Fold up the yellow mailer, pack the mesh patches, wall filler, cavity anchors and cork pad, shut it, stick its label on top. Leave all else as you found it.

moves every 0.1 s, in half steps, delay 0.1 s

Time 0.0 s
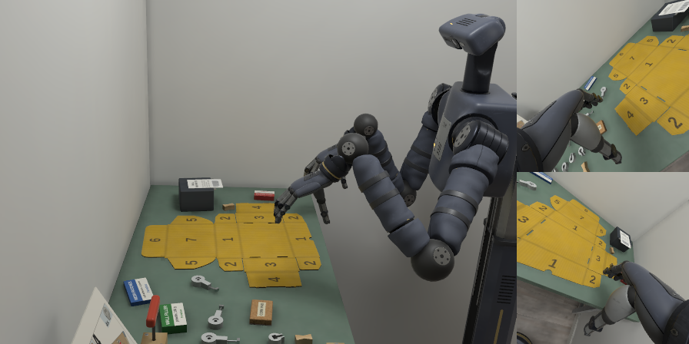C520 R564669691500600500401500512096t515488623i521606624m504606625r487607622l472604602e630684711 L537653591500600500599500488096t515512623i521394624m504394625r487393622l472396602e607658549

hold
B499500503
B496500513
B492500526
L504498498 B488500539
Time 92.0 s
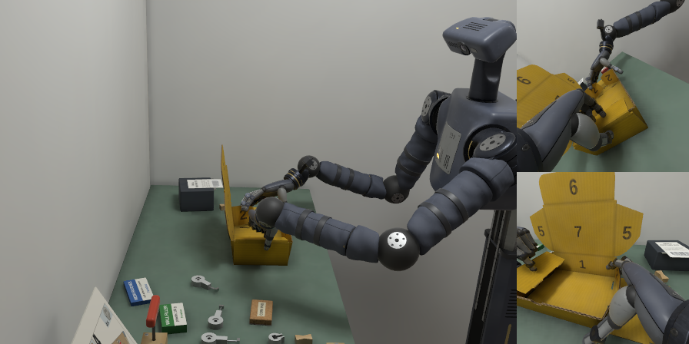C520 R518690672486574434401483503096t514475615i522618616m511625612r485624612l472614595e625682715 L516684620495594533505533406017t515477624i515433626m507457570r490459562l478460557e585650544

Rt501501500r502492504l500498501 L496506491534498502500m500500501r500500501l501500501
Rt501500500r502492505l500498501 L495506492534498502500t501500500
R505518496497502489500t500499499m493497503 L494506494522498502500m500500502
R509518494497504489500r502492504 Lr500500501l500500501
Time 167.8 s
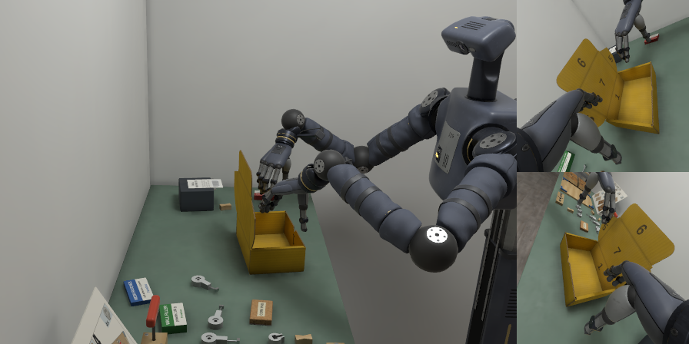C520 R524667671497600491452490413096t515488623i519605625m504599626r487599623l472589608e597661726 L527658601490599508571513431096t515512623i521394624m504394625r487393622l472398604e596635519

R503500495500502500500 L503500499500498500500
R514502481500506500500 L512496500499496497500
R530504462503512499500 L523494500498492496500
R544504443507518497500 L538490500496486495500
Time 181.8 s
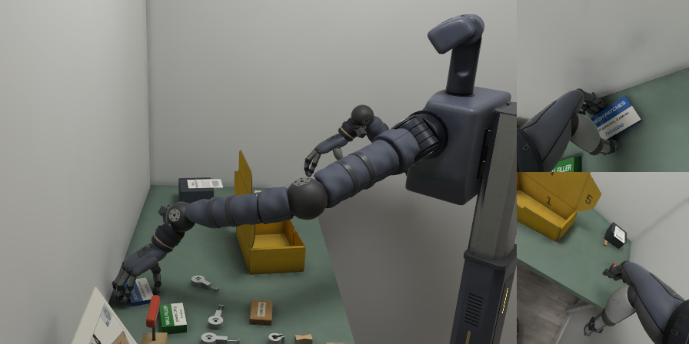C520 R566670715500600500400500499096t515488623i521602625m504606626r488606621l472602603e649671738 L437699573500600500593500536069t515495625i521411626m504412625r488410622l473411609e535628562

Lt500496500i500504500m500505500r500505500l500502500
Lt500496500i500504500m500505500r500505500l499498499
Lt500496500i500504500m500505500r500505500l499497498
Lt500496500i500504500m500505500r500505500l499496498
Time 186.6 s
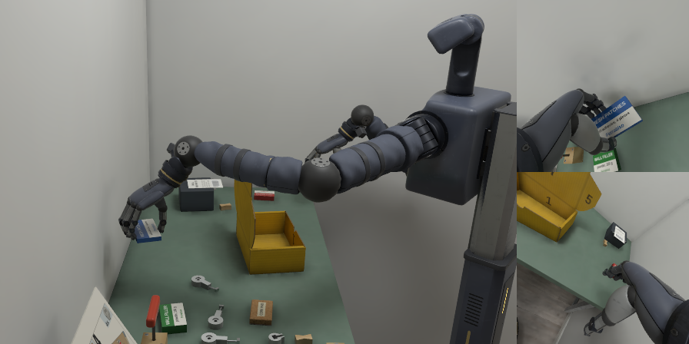C520 R566670715500600500400500499096t515488623i521602625m504606626r488606621l472602603e649671738 L442654575500600500595501532053t515490624i521422625m504421625r487422621l472410609e539613551

L534398509501508498500
L534398509500508500500
L535400512500510500500
L538400514501512498500
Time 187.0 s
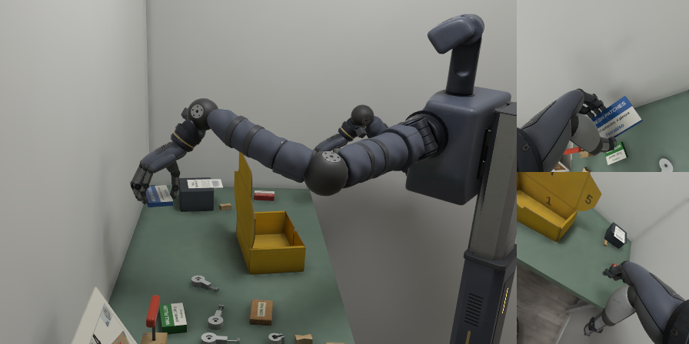C520 R566670715500600500400500499096t515488623i521602625m504606626r488606621l472602603e649671738 L449632577500600500597501526053t515490624i521422625m504421625r487422621l472410609e542607547

L545404518501516498500
L554418526500524500500
L562432533500530500500
L566452538500534500500
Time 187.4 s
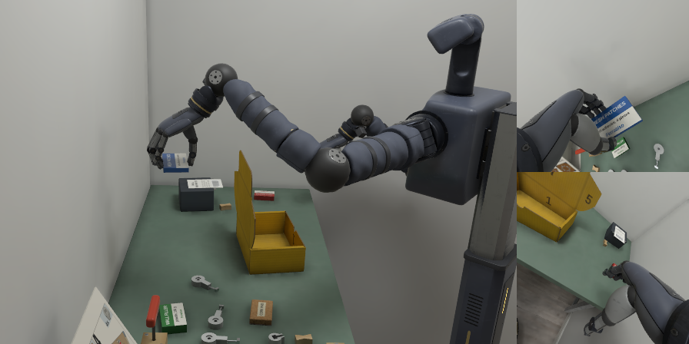C520 R566670715500600500400500499096t515488623i521602625m504606626r488606621l472602603e649671738 L460614582500600500599500511053t515490624i521422625m504421625r487422621l472410609e543605547

L566470538500538500500
L562486540501538498500
L559494541501538498500
L559498541501538498500e528488477
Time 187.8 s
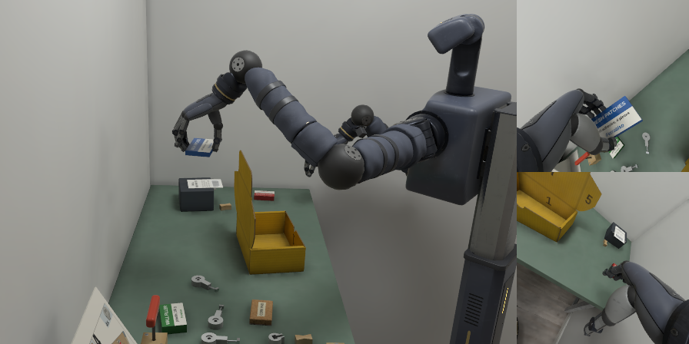C520 R566670715500600500400500499096t515488623i521602625m504606626r488606621l472602603e649671738 L474608590500600500599500484053t515490624i521422625m504421625r487422621l472410609e549601541

L560500539501536498500e526494481
L559500538501536498500e524494484
L558500540500538500500
L559498541500538500500
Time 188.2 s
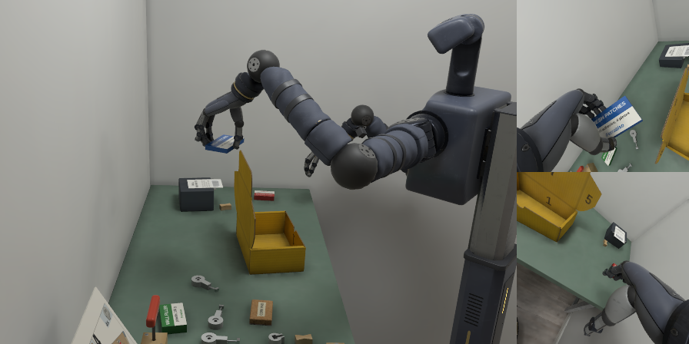C520 R566670715500600500400500499096t515488623i521602625m504606626r488606621l472602603e649671737 L487607598500600499591500458053t515490624i521422625m504421625r487422621l472410609e555599537

L559498541501536498500
L558498540501536498500
L559498538501536498500
L559500538501538498500
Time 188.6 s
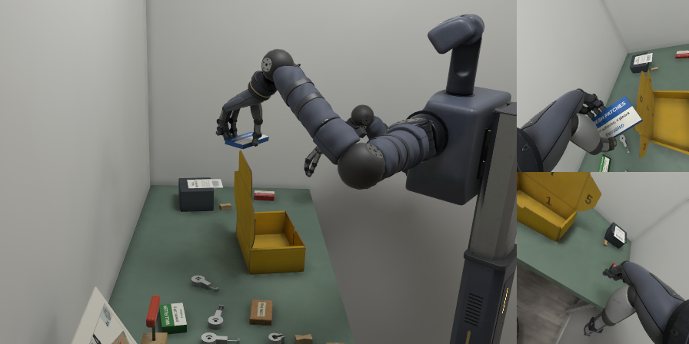C520 R566670715500600500400500499096t515488623i521602625m504606626r488606621l472602603e649671738 L499607607500600499576500435053t515490624i521422625m504421625r487422621l472410609e558598535

L559502538501538498500
L558506540500536500500t501488499m500502500r500501500
L555514541502536501500
L553530540501538498500
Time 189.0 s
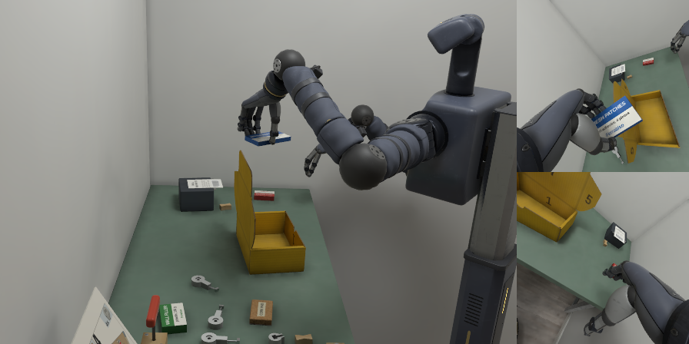C520 R566670715500600500400500499096t515488623i521602625m504606626r488606621l472602603e649671738 L512608615499600499555500417053t516490624i521422625m504421625r487422621l472410609e559598534

L548548536501536498500
L534572533500530500500
L519592526500524500500
L506604518501518498500
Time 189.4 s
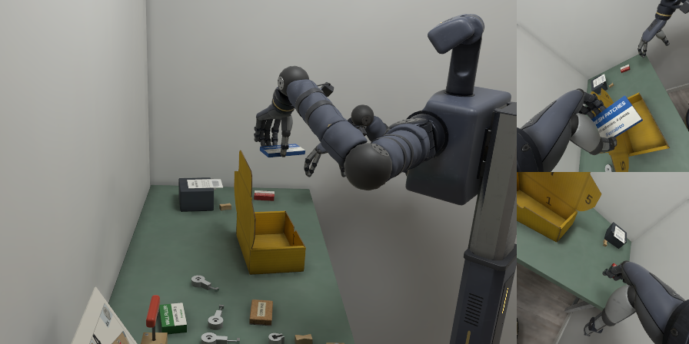C520 R566670715500600500400500499096t515488623i521602625m504606626r488606621l472602603e649671738 L521621623500600499533500406053t516490624i521422625m504421625r487422621l472410609e561598533

L498608511501512498500
L493608507500508500500
L492606509502508501500
L492606509502508501500
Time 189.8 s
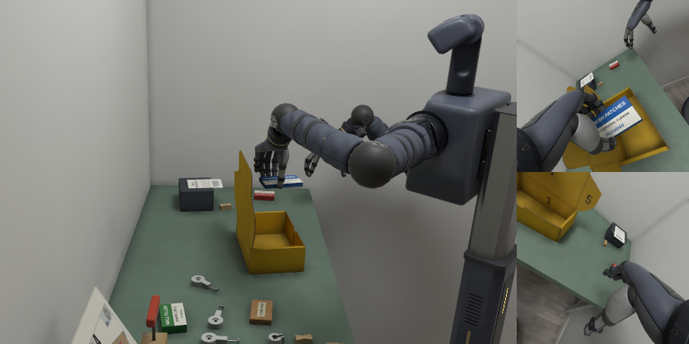C520 R566670715500600500400500499096t515488623i521602625m504606626r488606621l472602603e649671738 L520644625501600500524499403053t516490624i521422625m504421625r487422621l472410609e563596532

L493606507500508500500
L493604507499508502500
L494600506499506502500
L498580503
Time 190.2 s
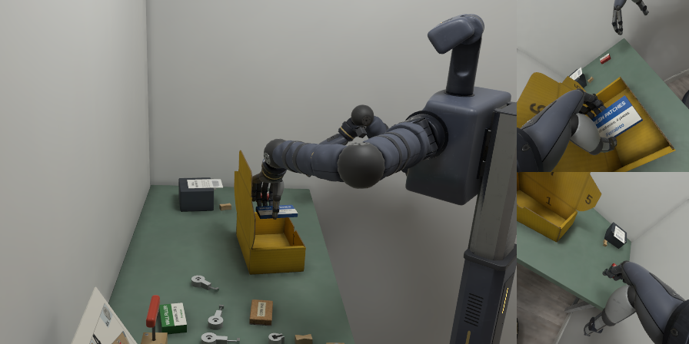C520 R566670715500600500400500499096t515488623i521602625m504606626r488606621l472602603e649671738 L519667627500600500518500402053t516490624i521422625m504421625r487422621l472410609e558598535

L501554503
L500526500
hold
L500500500
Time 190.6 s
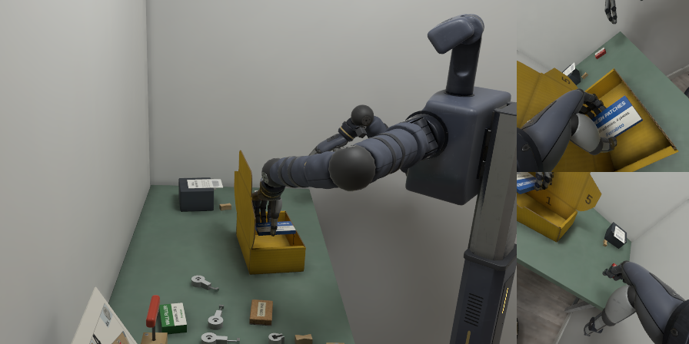C520 R566670715500600500400500499096t515488623i521602625m504606626r488606621l472602603e649671738 L518677627500600500518500402053t516490624i521422625m504421625r487422621l472410609e554600537

hold
hold
Lt499488499i499508499r501502500
hold
L502498501
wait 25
L500520500
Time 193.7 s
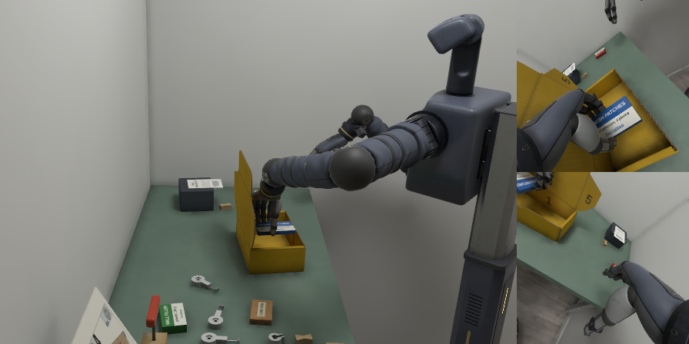C520 R566670715500600500400500499096t515488623i521602625m504606626r488606621l472602603e649671738 L518677627500600500518500402053t515489624i520422625m504421625r488422622l472410609e554600537

L501544498t501488499i500508499r499502500
L501560498
L498564499
L500562500
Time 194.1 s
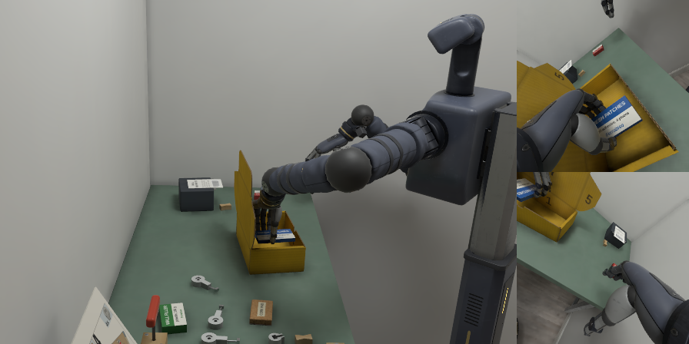C520 R566670715500600500400500499096t515488623i521602625m504606626r488606621l472602603e649671738 L518685627500600500518500402053t515490624i520422625m504421625r487422622l472410609e552602539

L500556500
L500542500
L500528500
L500514500
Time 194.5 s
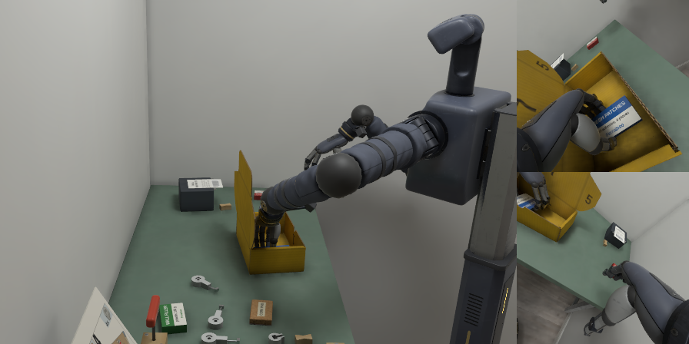C520 R566670715500600500400500499096t515488623i521602625m504606626r488606621l472602603e649671738 L518696627500600500518500402053t516490624i520422625m504421625r487422622l472410609e548606542

hold
hold
hold
Lt500493500i500504500m500501500r500501500
Lt500499500i500501500m500501500r500501500
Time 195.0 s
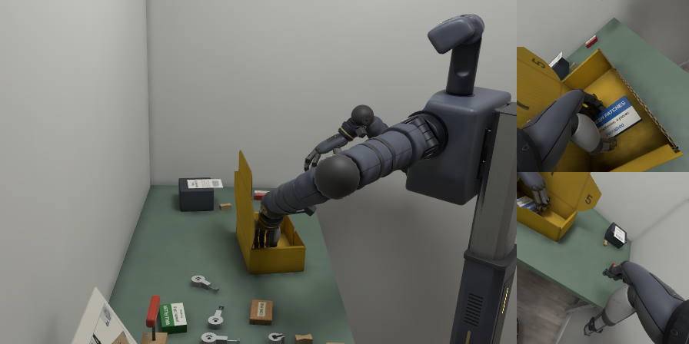C520 R566670715500600500400500499096t515488623i521602625m504606626r488606621l472602603e649671738 L518698627500600500518500402053t516490624i520422625m504421625r487422622l472410609e548607542

Lt500501500i500499500m500499500r500499500l500499500
Lt500502500i500497500m500497500r500497500l500497499
Lt500503500i500497500m500496500r500496500
Ll500499500
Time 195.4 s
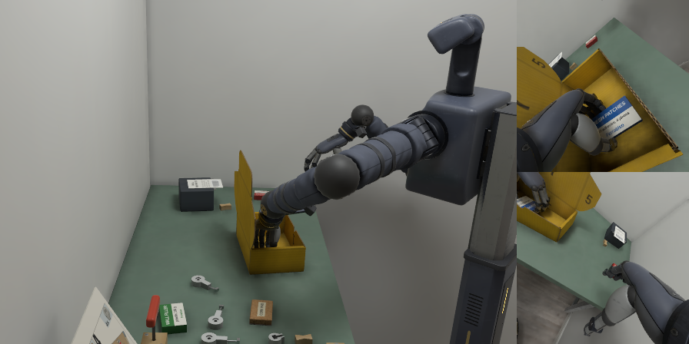C520 R566670715500600500400500499096t515488623i521602625m504606626r488606621l472602603e649671738 L518698627500600500518500402058t516492624i520419626m504419625r487420622l472408608e548607542

Lt500501500i500497500m500497500r500495500l500502501
Lt500498500l500504501
Ll500502501
Li501499500
